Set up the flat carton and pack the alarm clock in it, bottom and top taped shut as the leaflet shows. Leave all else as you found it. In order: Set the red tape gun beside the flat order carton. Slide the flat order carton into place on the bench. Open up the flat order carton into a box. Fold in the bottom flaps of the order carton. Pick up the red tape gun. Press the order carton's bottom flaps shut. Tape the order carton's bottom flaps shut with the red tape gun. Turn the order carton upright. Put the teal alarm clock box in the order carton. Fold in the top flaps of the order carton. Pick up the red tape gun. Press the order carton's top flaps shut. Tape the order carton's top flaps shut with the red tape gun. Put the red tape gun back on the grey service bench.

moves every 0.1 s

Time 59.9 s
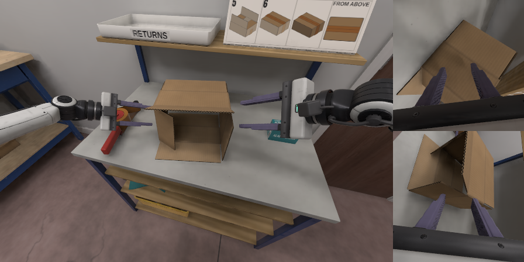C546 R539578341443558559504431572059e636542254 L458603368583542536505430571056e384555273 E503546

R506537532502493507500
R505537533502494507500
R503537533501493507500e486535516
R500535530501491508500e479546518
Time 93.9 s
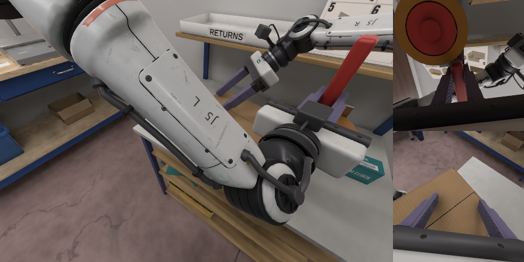C545 R522576356432573502503500600090e598512287 L570543315573500568432504573021e466495288 E503546

L494499508e493497500
L497499507e498496498
L497497506e499495497
L497491505e497492495
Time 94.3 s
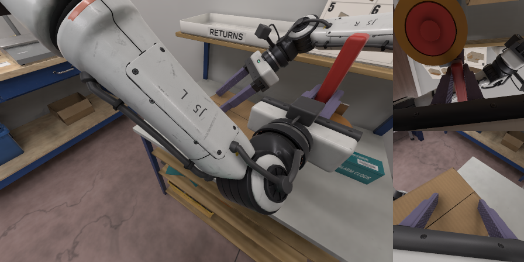C545 R522576356432573502503500600090e598512287 L569543316573500568432506573022e464495288 E503546

L497486504e495490494
L498482505
L498481505
L497480505
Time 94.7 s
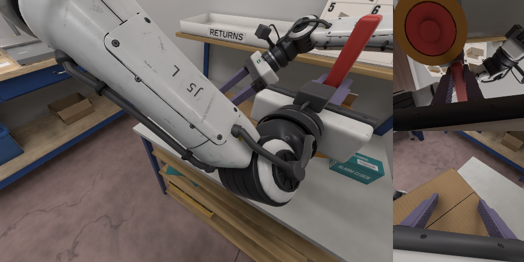C545 R522576356432573502503500600090e598513287 L569537316573500568432506573022e461492286 E503546

L496479506502499501500
L495478508500499500500
L494478509499499499500
L491485511499499498500
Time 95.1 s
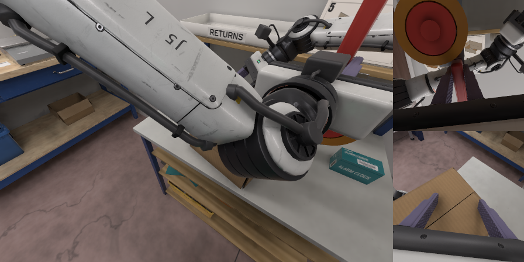C545 R522576356432573502503500600090e598513287 L568528318573501569431508572022e456488284 E503546

L489493514498500497500
L487500516497500496500
L485503517497500497500
L486506517497500497500
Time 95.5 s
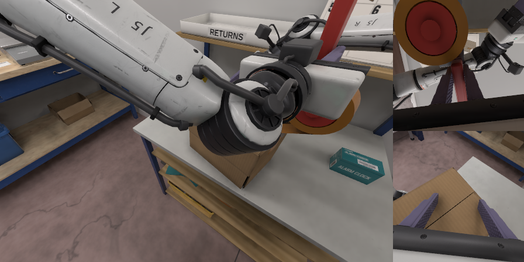C545 R522576356432573502503500600090e599512287 L562527324573500569432513572022e448490287 E503546

L488506515497500498500
L493507509
L497507504
hold
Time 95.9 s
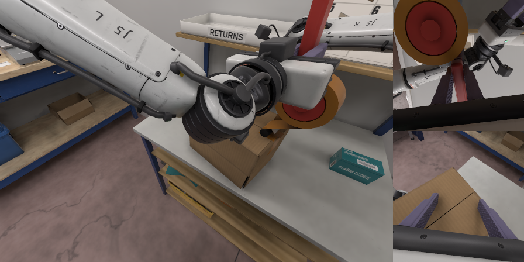C545 R522577356432573502503500600090e599513288 L559527328573499569432516572022e444492289 E503546

L500507502499500501500
hold
R501510500
R501501500
R501489500500500498490e502498498
R500479500
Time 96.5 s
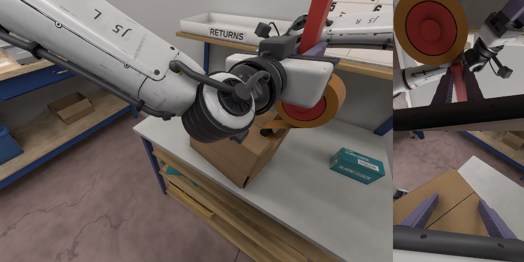C545 R522576355433574502503500600090e599512287 L558527328573499569432516572022e444492289 E503546

R503477502500500500460
R516487507500501498460
R531498511500502496460
R538503511499502496464
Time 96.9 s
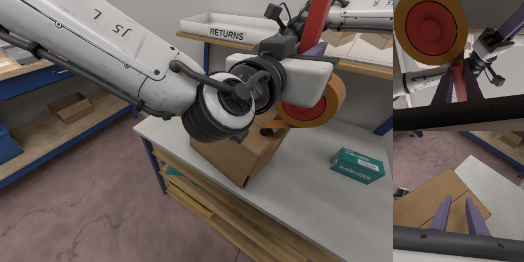C545 R527568357435576503504500600032e600511286 L558527328572499569432516572022e444492289 E503546

R536506508499502496478
R526513504e510510498
R516521500
R507523499
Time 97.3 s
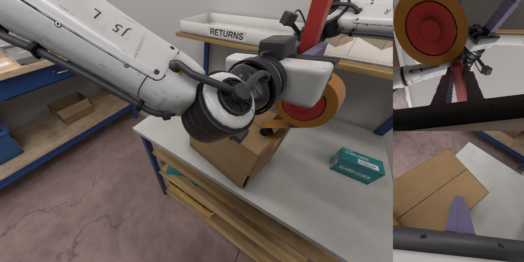C545 R541574360438579504506500600000e603515285 L558526328573499569432516572022e444492288 E503546

R502519501 L499507501
R500512501 L491507510497500499500e491503503
L482507521495500498500
R500511501499500498500 L477508527495500498500
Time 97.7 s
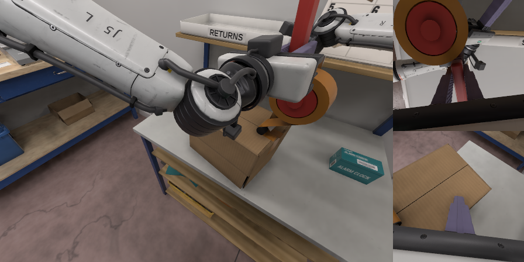C545 R541577360437578504506499600000e604516286 L555527332573499569433520571022e439493290 E503546

L476508527496500498500
L477509527495500498500
L477509527495500498500
L477509527495500498500
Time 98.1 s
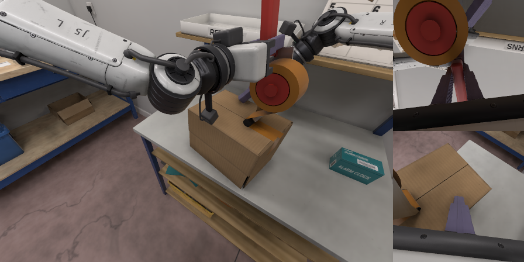C545 R541577360438578504506499600000e604516286 L546527342573499569434527570022e426499292 E503546

L477509527496500498500
L477509527496500498500
L477509527496500498500e480511498
L478509527496500498500e482511498
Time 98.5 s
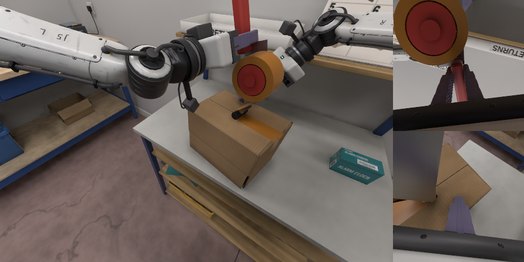C545 R541577360438578504506499600000e604516286 L534528354573498569437536568022e415506291 E503546

L478509527495500498500e482515498
L477510527495500498500
L477511527495500497500
L478511527495499497500
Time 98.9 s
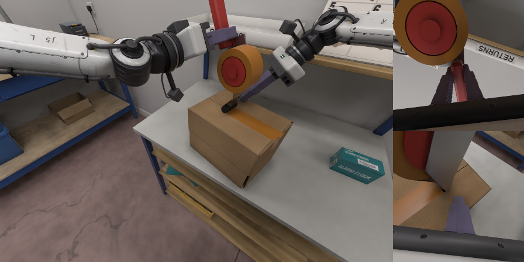C545 R541576360438578504506499600000e604516286 L525528363573499568439544566022e407513291 E503546

L478512527495499497500
L478512527495500497500
L477512527495500497500
L477511527496500498500
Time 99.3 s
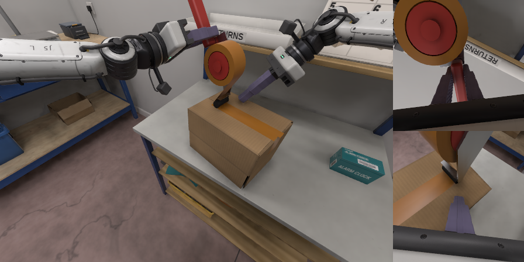C545 R541576360438578504506499600000e604516286 L515531374572499569443555561022e401522290 E503546

L478511527496500498500
L478510527495500497500
L478510526496500497500
L479508525497500498500
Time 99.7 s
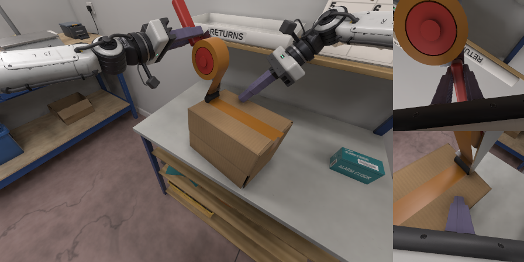C545 R541576360438578504506499600000e604516286 L505533384573499569448564556022e398531290 E503546

L481507523497500498500
L484508520497500499500
L487510516497500497500
L490512513495499494500
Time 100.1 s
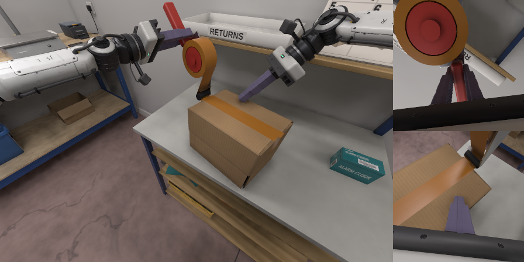C545 R541576360438578504506500600000e604516285 L497536393573501568449568553022e398538290 E503546

L493519510493499493500
L497522506493500493500
L499523503493500493500
L500522502494500494500
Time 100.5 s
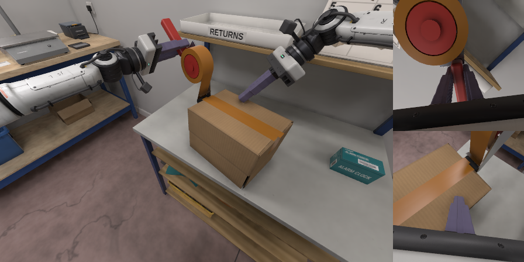C545 R541576360438578504506500600000e604516285 L494546396572500569457577546022e399548290 E503546

L500521502495500495500
L502519500
L503515499
L504508498
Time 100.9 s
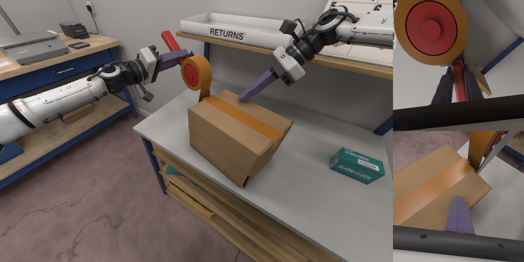C545 R541576360438578504506500600000e604516285 L493554397572500569458579544022e400555289 E503546

L506500496499501500500
L512491490504501504500
L517483484509501508500
L520481481511501510500
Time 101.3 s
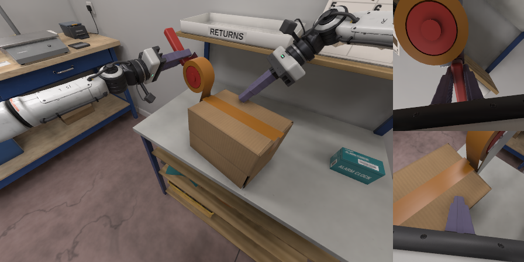C545 R541576360438578504506500600000e604516285 L497551393572500569451571551022e399551289 E503546

L520483481510501510500
L520486482510501510500
L518489483508501508500
L512494489504501504500
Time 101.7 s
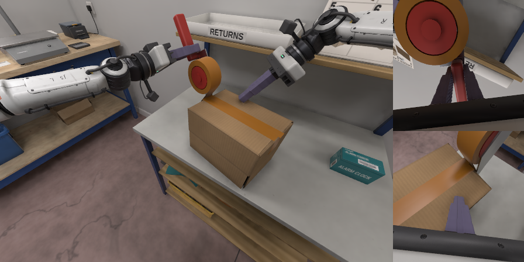C545 R541576360438578504506500600000e604516285 L504544386572499569440550562022e398541290 E503546

hold
hold
L503501499497500498500
hold
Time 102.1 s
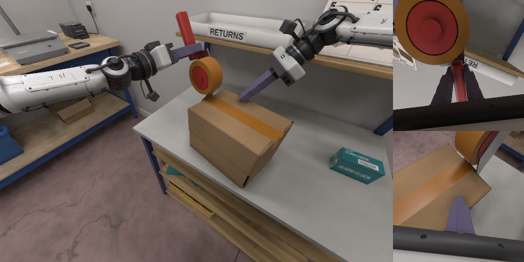C545 R541576360438578504506500600000e604516285 L504544385572499569440548564022e398539290 E503546

L503501499
L501500500
L495494504
L487487509
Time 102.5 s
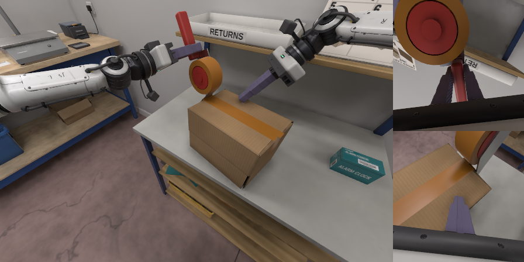C545 R541576360438578504506500600000e604516285 L504543385573500569440549563022e398539290 E503546

L484477509
R500509501 L485473504
R500500501 L488468498
R499487500500500499540 L490467495501501501500
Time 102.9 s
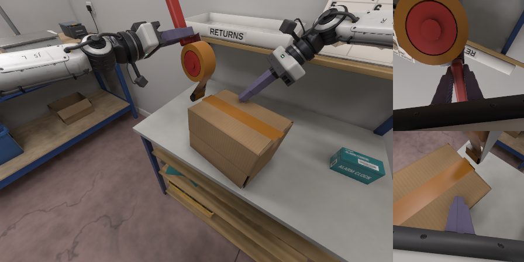C545 R541576359438579504506500600000e604516285 L497532386573500569441550563022e395531287 E503546

R497471496500500500540 L494478493506506508500
R494464491501501501540 L495493493511511515500
R490476485503507508540e525488477 L492504494513513517500
R487491479505513517540e545500464 L490511495513513517500
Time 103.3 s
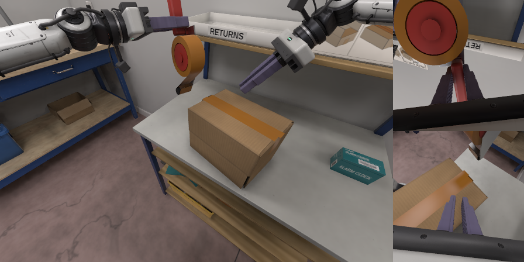C546 R539565356435576508510498599025e609510280 L494527383581507558442529576022e394530285 E503546

R487501472506515522531 L489514493513513516500
R486507467506515523500 L487516492513513516500
R484510464506516523500 L483520493513514517500
R483510462506517524500 L481524492513515518500
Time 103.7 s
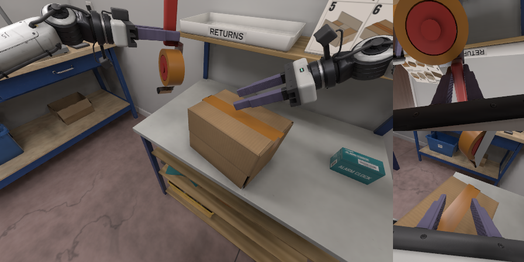C546 R532567342419550531534497594056e629520261 L488535380588519543456498590022e394535286 E503546

R489506471505512518500 L480527491513515518500
R496502487502505508500 L478529491513516518500
L475530492513516519500
L474532492513516519500
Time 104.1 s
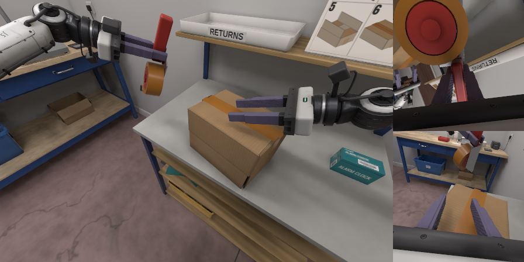C546 R529568335417535543545499589056e636528252 L479546377589535529479474594022e395536287 E503546

L475532490512517519500
L474533490512517519500
L472533492512517519500
L472533492511518519500
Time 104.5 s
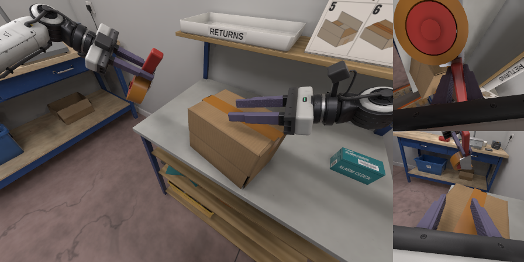C546 R529569335416535542545500589056e636529252 L468561373582555516513455588022e398536289 E503546

L471532491510519520500
L471532491510519520500
L470532492510519519500e505493501
L470532492510519519500
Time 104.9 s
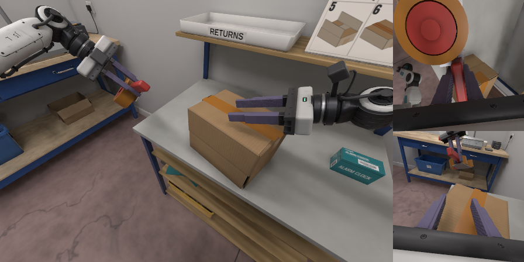C546 R529568335416535542545500589056e636528253 L453577369564577504554452569022e402534292 E503546

L469531493509519519500
L469531493509520520500
L468532493508520519500
L467532493507520519500
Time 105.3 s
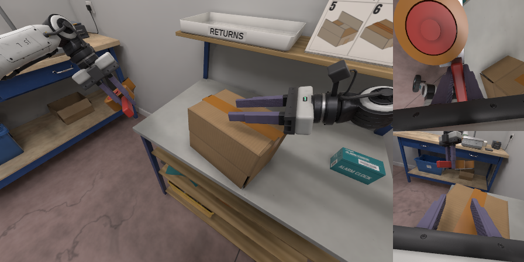C546 R529568335416535542545500589056e636528252 L442589366543590499580462547022e402534292 E503546

L466532493506521519500
L466532493506521519500
L465533493506521518500
L464533493505521518500
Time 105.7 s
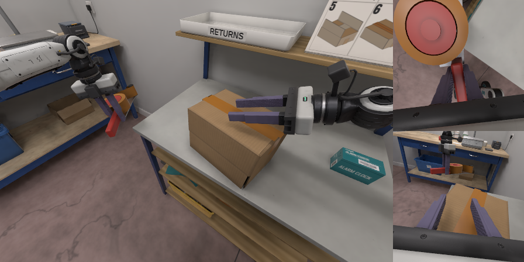C546 R529568335416535542545500589056e636528252 L427604362516599497598485516022e399536290 E503546

L473524495503516513500
L488510498
hold
hold
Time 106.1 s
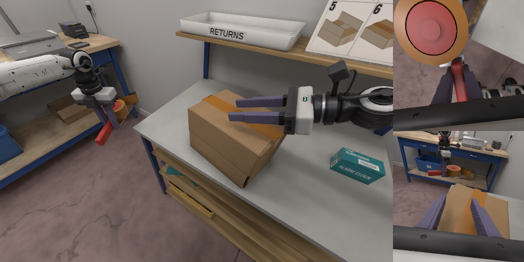C546 R529568335416535542545500589056e636528252 L418613360501600498600499497022e398537289 E503546

L501498501502500501500
hold
B500500498
B500500489
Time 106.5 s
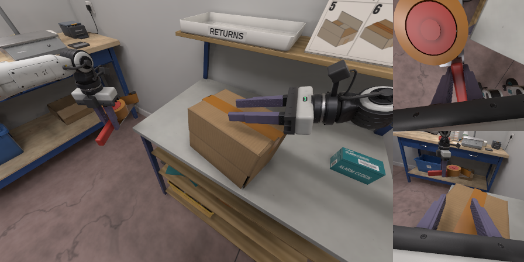C546 R529568335416535542545500589056e636528252 L418613361501600499600499497022e398537289 E503546

L500498501502500501500 B500500474
R502500500 L502498501 B500500458
B500500445
R502500499500501501500 L502498501 B500500437
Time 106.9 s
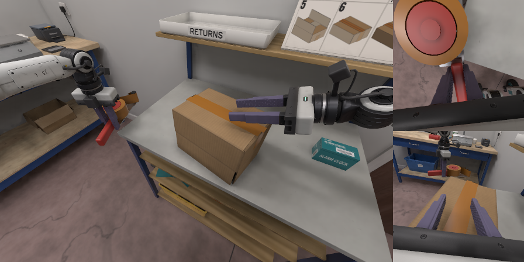C546 R530568335416535542545500589056e636529252 L418613361500600500600500497022e397537289 E503546

B500500434
R500500499500500500500 B500500437
B500500445
B500500458
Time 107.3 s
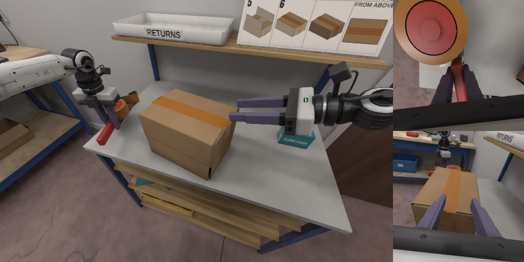C546 R530568335416534543545500589056e637529249 L418613361500600500600500497022e399537291 E503546

B500500474
R499499500 L498498500 B500500490
R498499500 L497499499
hold
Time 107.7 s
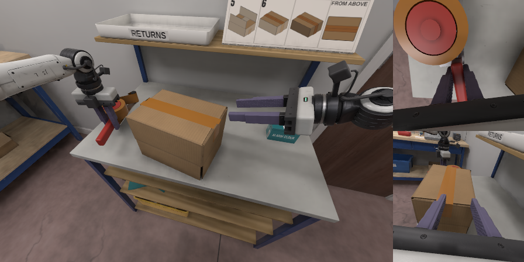C546 R530568335416534543545500589056e636529252 L418613361500600500600500497022e397537289 E503546

hold
hold
L499506498
L498513496501499500500
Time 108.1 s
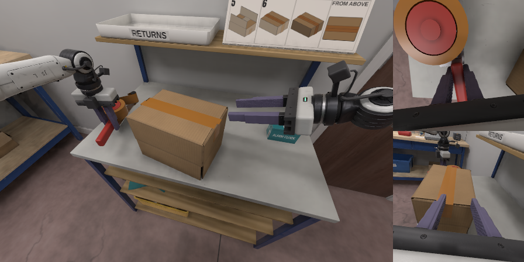C546 R529568335416534543545500589056e636529252 L418614360500600500600500497022e397537288 E503546

L498519497
L499519500
L500516501
L500511501
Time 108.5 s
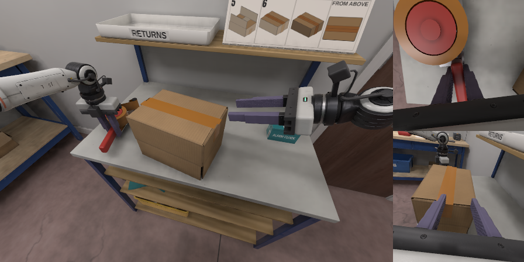C546 R529568335416535543545500589056e636528252 L417623359500600500600500498022e397541288 E503546

L500507500
L500503501
L500501501
hold
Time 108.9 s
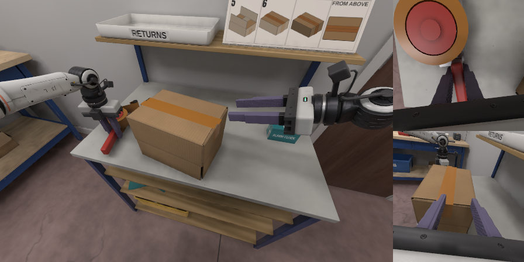C546 R529568335416534543545500589056e636529252 L417625360500600500600500498022e397542289 E503546

hold
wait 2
L500498499
L500498498
hold
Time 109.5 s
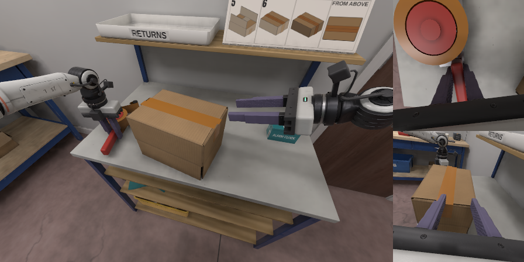C546 R529568335416534543545500589056e636529252 L417625359500600500600500498022e397542288 E503546

hold
hold
R499523491 L500499501500500500534
R497545483500499500500
R495553481500498501500 L500498500
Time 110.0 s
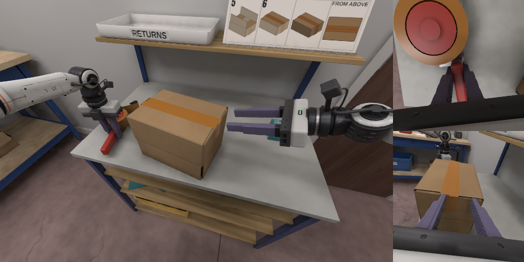C546 R529578331416535542545500589056e637534252 L417625359501600499600499498022e397542289 E503546

R493547484 L500494500
R495528490500499500500 L499481501
R498509496 L500469500
L500459500
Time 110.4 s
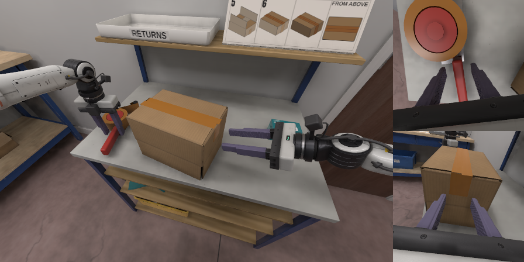C546 R527591327415534541543500590056e637543252 L417619359500600500600500498056e396539288 E503546

L501456499499499499500
L508467499496492493500
L516480499493485485500
L524487499491482482500
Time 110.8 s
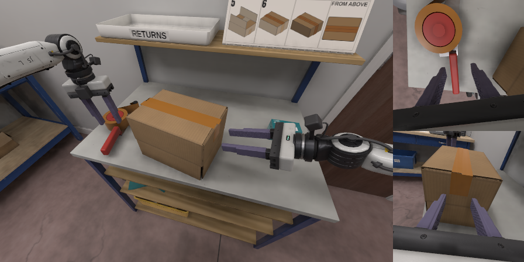C545 R527591327415534541543500590056e637543252 L420603359512599496599489509056e397535288 E503546

L529488498491481482500
L533488497491481482500
L532489497491481481500
L530489500491481481500
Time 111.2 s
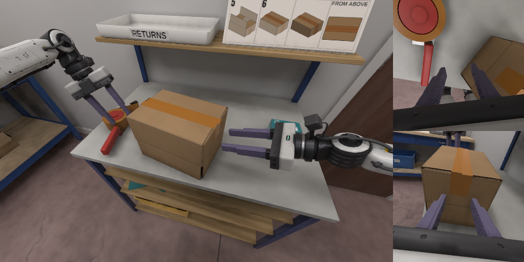C546 R527591327415534541543500590056e637543252 L432598358537592491588469536056e398538290 E503546

L528488503491481481500
L527487506491481481500
L525488508491481482500e495508495
L523490508492481482500
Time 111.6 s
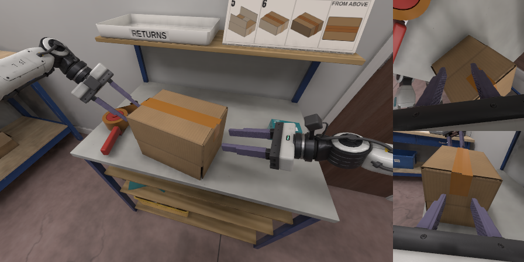C546 R527591327415534541543500590056e637543252 L446592360566575495558453566056e397542289 E503546

L520492506493483483500
L512496503495489489500
hold
hold
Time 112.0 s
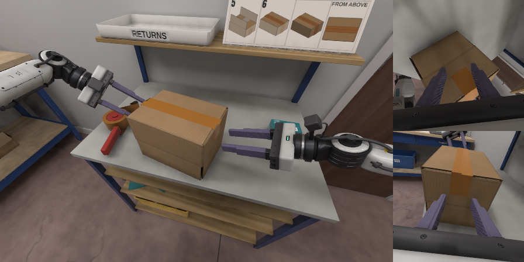C546 R527591327415534541543500590056e637543252 L451590362578563502537450578056e394546286 E503546

hold
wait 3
L500501500
hold
hold
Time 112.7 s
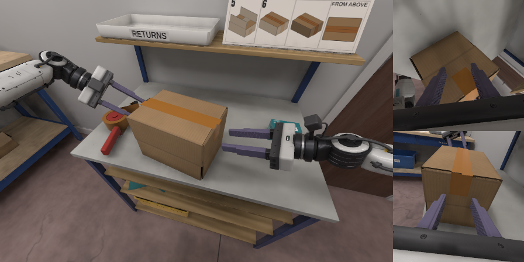C546 R527591327415534541543500590056e637543252 L451591362578563502538450578056e394546286 E503546

hold
R492500504 L509500495
R484500507 L516500492
R485501507 L514500493
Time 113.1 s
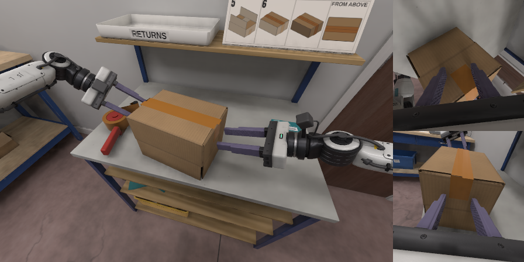C546 R522591329415534540543500590056e635543256 L456591360578563502538450578056e392546284 E503546

R491500505 L508500496
R494500503 L506500496
R495500503 L506500497
R495500501 L505500498
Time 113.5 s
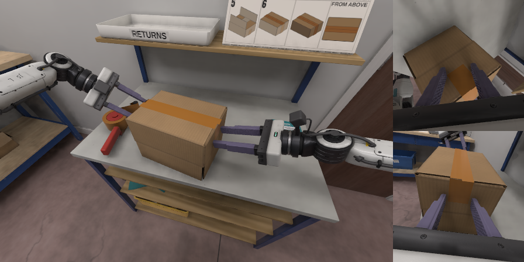C545 R521591330415534541543500590056e633543259 L457591359577563503537450578056e391546283 E503546

R497499501499499500500 L506498496499500499500
R502492502496496502500 L508491490495498499500
R507484503492492504500 L510483483490495499500
R508484503489492506500 L511484480486495499500
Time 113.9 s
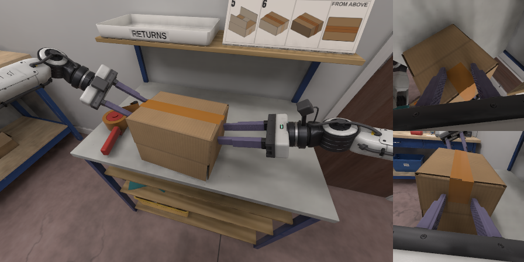C546 R524587331411534531536509593056e634542259 L458586355577563502532458585056e389544281 E503546

R506488503487493508500e497497507 L511489482483496498500
R505491503487494509500 L511492484482497496500
R504491502487495509500 L511492485482498494500
R502492501487496508500 L510492486482498493500e506500506
